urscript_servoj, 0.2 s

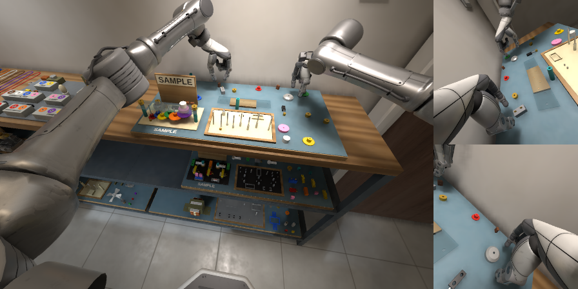R joints 76 50 -64 86 62 -67 46, 807 -194 931, 0 0 -100, 98 17 0, 34, tips 13 16 134, 16 85 135, 7 47 81, -11 43 71. L joints 84 29 -47 44 95 -77 -42, 831 113 942, 0 0 -100, -34 94 0, 14, tips 15 -29 134, 17 -72 135, 7 -47 80, -11 -43 71. Torso joints 598. Base. Camera 136 12 1296, 67 11 -74, 16 -99 0
servoj([1.3262, 0.8646, -1.1164, 1.5085, 1.0781, -1.1642, 0.8014]) # right
rq_move(172) # right
set_thumb([0.013, 0.016, 0.134]) # right
set_index([0.016, 0.085, 0.135]) # right
set_middle([0.007, 0.047, 0.081]) # right
set_ring([-0.011, 0.043, 0.071]) # right
servoj([1.4592, 0.5105, -0.8266, 0.7741, 1.6519, -1.3412, -0.7279]) # left
rq_move(221) # left
set_thumb([0.015, -0.029, 0.134]) # left
set_index([0.017, -0.072, 0.135]) # left
set_middle([0.007, -0.047, 0.080]) # left
set_ring([-0.011, -0.043, 0.071]) # left
set_torso([0.598])
set_base([0.000, 0.000, 0.0000])

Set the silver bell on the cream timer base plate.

rq_move(173) # right
set_index([0.017, 0.085, 0.135]) # right
set_middle([0.006, 0.047, 0.080]) # right
servoj([1.4518, 0.5207, -0.8266, 0.8005, 1.6509, -1.3400, -0.7130]) # left
rq_move(220) # left
set_thumb([0.015, -0.029, 0.135]) # left
set_middle([0.006, -0.047, 0.080]) # left
set_base([0.000, 0.000, -0.0001])
